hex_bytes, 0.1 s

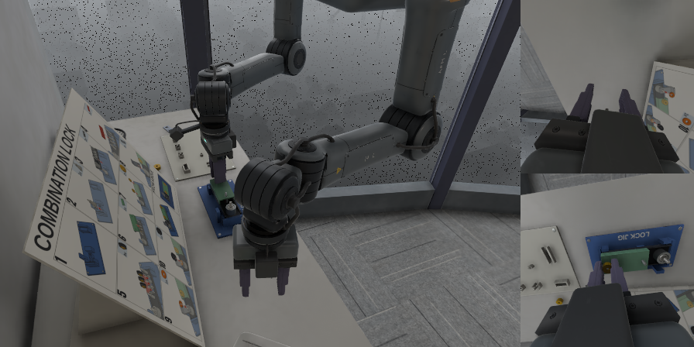R -97 536 710, 0 100 0, 42 0 -91, 17. L 13 505 364, 0 100 0, -100 0 -6, 49. Base. Camera 595, 1 60 80, 100 -2 0

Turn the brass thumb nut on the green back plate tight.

8008008008007FFA9DE7E8008008008008008007BA800800800
